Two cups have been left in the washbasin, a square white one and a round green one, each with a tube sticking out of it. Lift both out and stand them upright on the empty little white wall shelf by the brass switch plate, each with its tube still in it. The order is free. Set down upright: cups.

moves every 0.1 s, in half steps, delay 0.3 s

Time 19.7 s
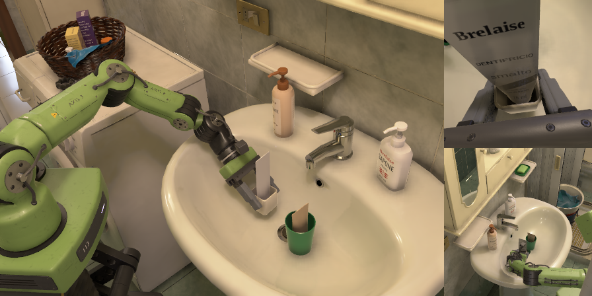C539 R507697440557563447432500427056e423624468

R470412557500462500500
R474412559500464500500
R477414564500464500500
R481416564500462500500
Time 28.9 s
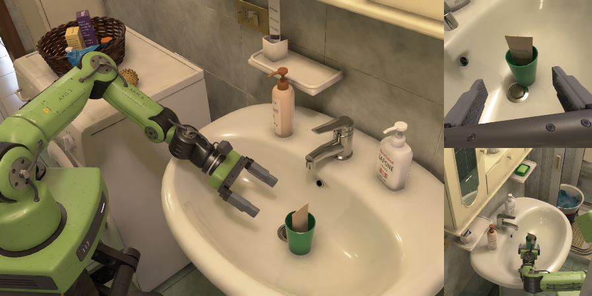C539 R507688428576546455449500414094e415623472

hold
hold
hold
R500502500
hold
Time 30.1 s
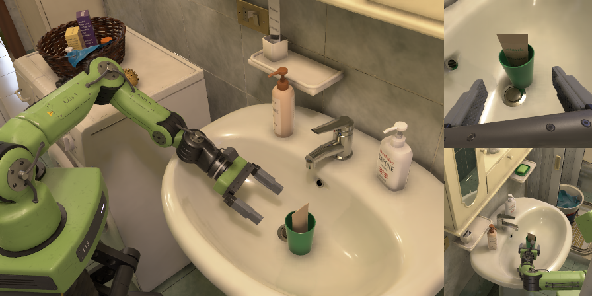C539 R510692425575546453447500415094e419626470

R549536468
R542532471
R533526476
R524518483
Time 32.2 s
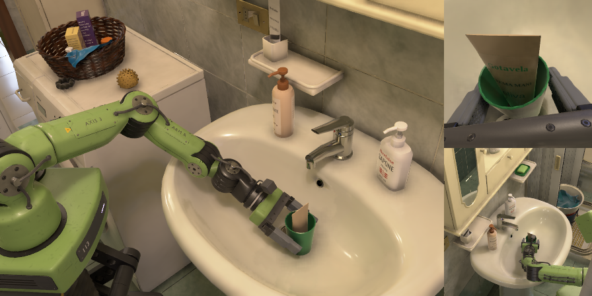C539 R528705414575546453447500415082e435639458

hold
R498502500500500500497
hold
R500500500500500500497
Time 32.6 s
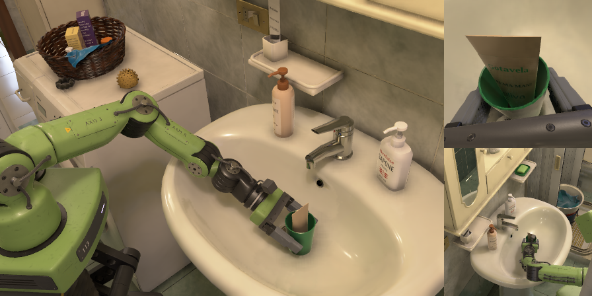C539 R528705414575547453447500415076e435639458

hold
R498500498500500498497
R498500498
R498500498500500500497
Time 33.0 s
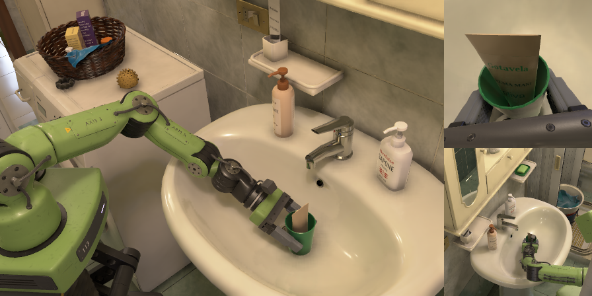C539 R528705414575547453447500415070e435639458

R498490500500498500497
R498472502500496500497
R496446503502492500500
R489424505502490500497
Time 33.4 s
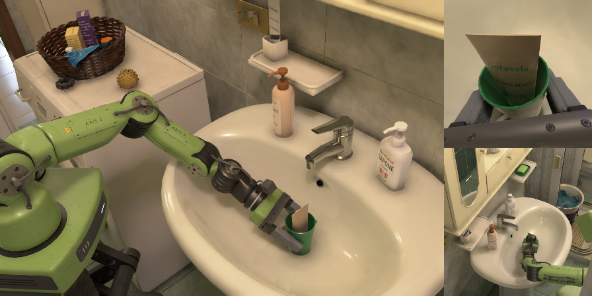C539 R528705414575546453447500415069e435639458

R479408505500486500500
R470398510500484500500
R464394511500482500500
R462394515500482500500
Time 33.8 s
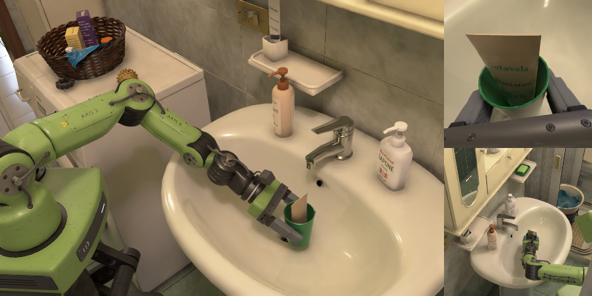C539 R527693415578547458452500412069e432626463

R465396522500482500500e456404510
R473396533500482500500e455404502
R486400547500480500500e459406492
R500402559500480500500
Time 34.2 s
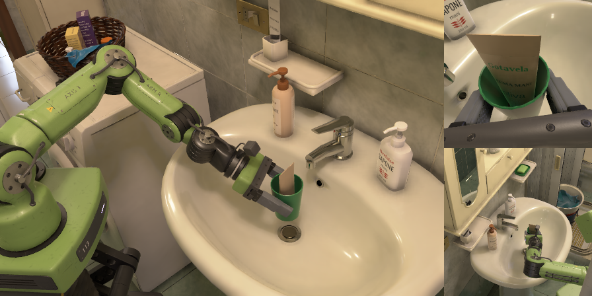C539 R520674418582547467463500407069e426611466

R515410571500480500500
R526418580500480500500
R531428585500478500500
R535432587500478498500
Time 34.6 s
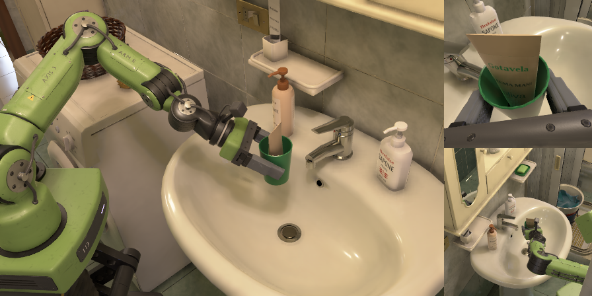C539 R517650429586547480478500403069e416588464

R537438584500480498500
R536448579500480500500
R530458564500484500500
R522470549500488500500
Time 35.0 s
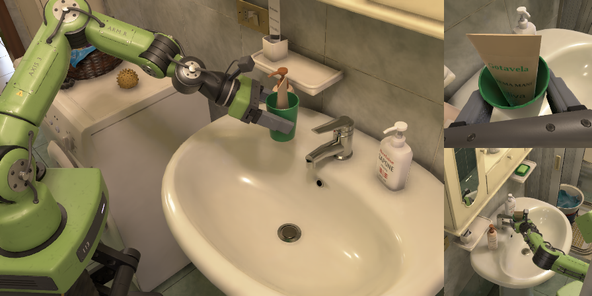C539 R524636447588547494493500400069e415580460

R512482530502492500500
R504492513
R500498502500498498500
hold
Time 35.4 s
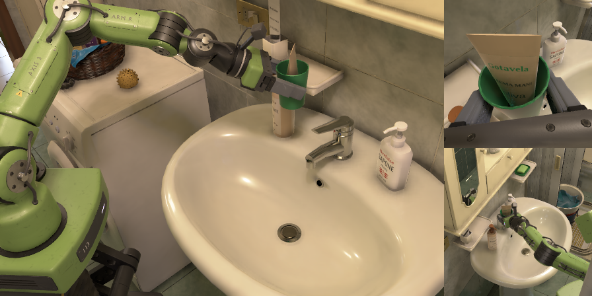C539 R530628460588547502503499400069e417579458

hold
R510500513502498500500
R524502531502494500500
R536502549500492500500
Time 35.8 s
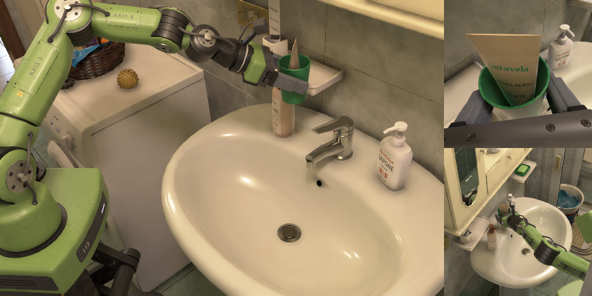C539 R531627461588547504504500400069e417579458

R540502562500492500500
R537500569500490500500
R527500572500490500500
R508500574500490498500
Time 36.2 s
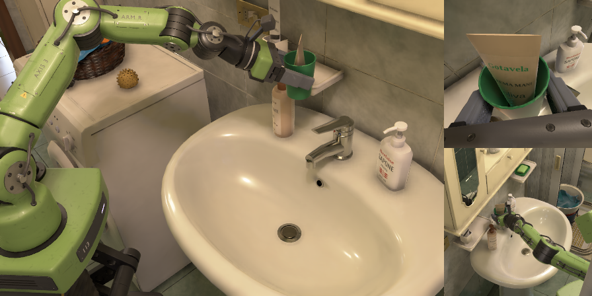C539 R536627469588547507508500400069e424584457

R492500574500492498500
R485500569500492500500
R487500555500494500500
R499502536
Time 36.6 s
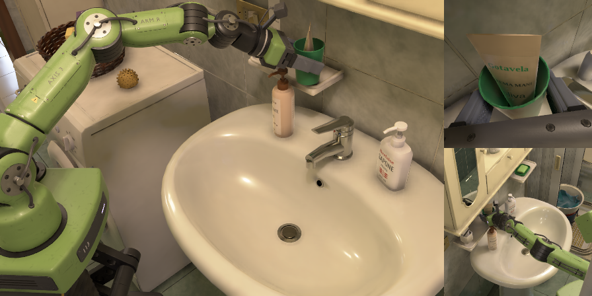C539 R541628484587547513515500401069e429591457

R509506523502498498500
R513512510
R508518501
R502514498
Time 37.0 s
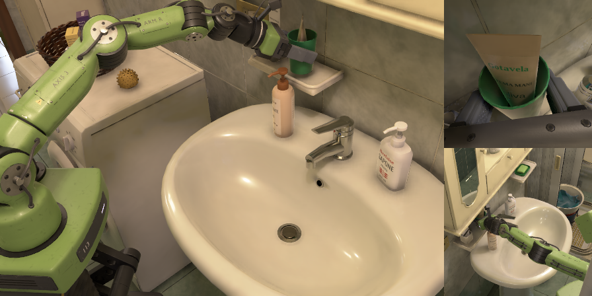C539 R540628495587547516518500402069e431595457

hold
hold
hold
hold
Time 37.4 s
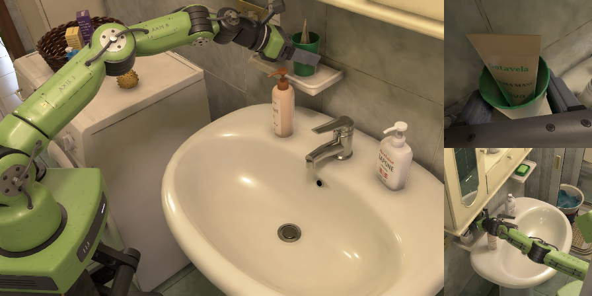C539 R542631496587547516518500402069e433598457

hold
hold
R496498497
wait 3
R498500498
R498506498
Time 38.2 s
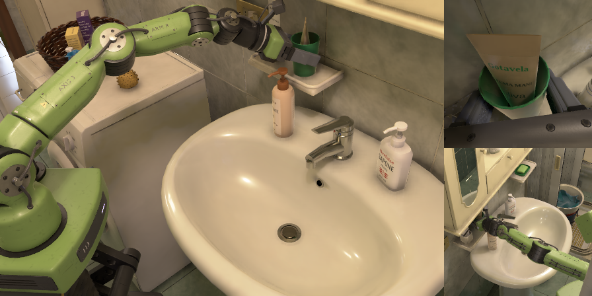C539 R541631496587547516518500402069e433598457

R498510498
R498512498
R498514498
R498498498
hold
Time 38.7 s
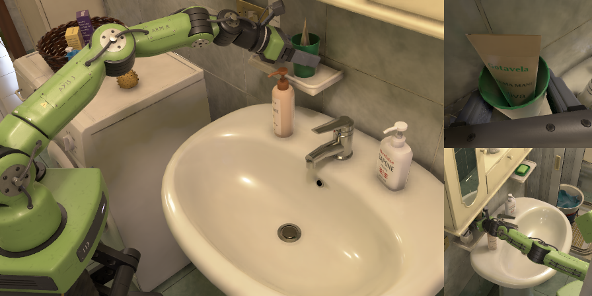C539 R541632496587546516518500402069e432598458

R500496498500500500497
R498500498500500500497
hold
hold
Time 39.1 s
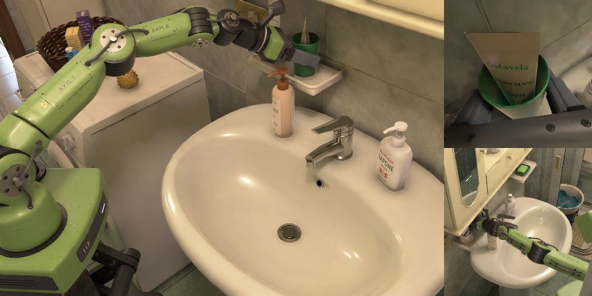C539 R542632496587547516518500402069e433598457

R499498496500500500520
hold
hold
R496500497
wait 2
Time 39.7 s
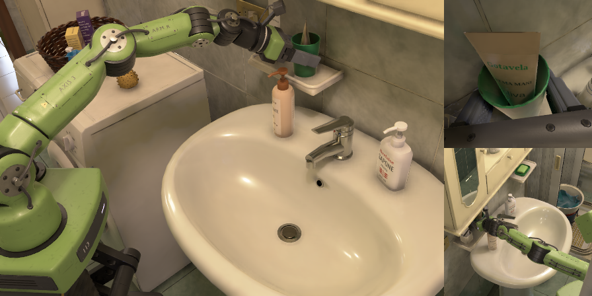C539 R542632496587547516518500402071e433598457

R494498497
R479492493
R461482489
R443470476500502500500
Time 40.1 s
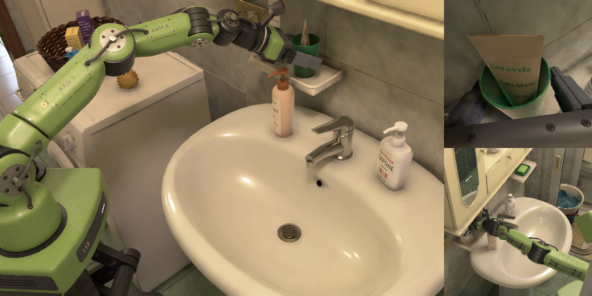C539 R541632495587547516518500402089e432598458

R430466468
R417466469500506500500
R410468476500508500500
R409472484500510500500
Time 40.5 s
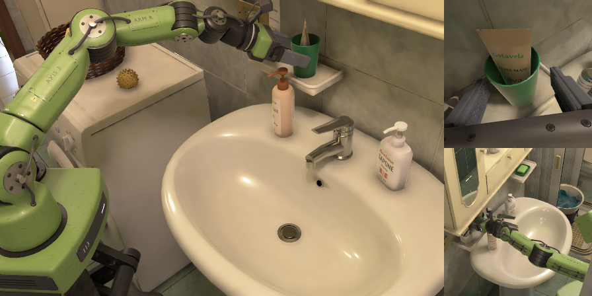C539 R531627492587547516518500402089e419587461

R419476487500510500500
R437482492
R456490494498506502500
R478494497
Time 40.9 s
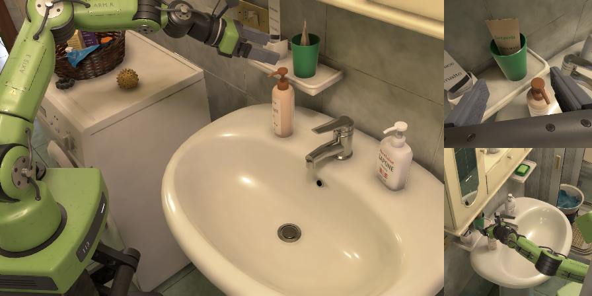C539 R513621488588547511512500401089e401578463

R492500499500502500500
R500500498
hold
hold
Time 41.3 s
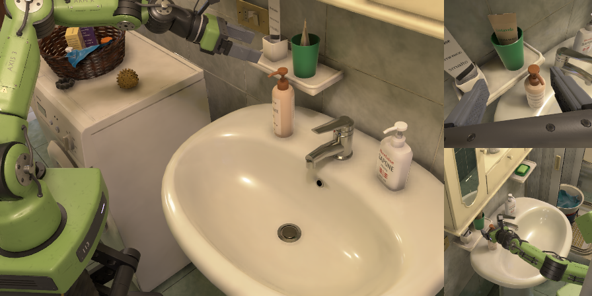C539 R507619488588547509510500400089e396576463

hold
hold
R500502498
hold
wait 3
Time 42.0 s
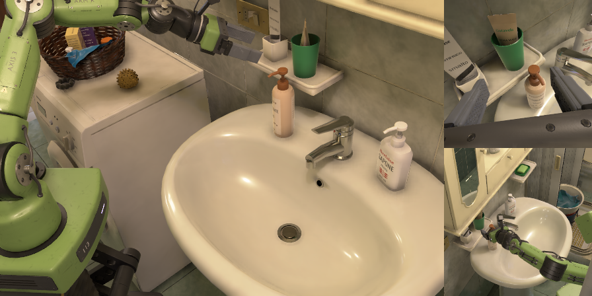C539 R507620488588547509510500400089e396576463

hold
hold
hold
hold
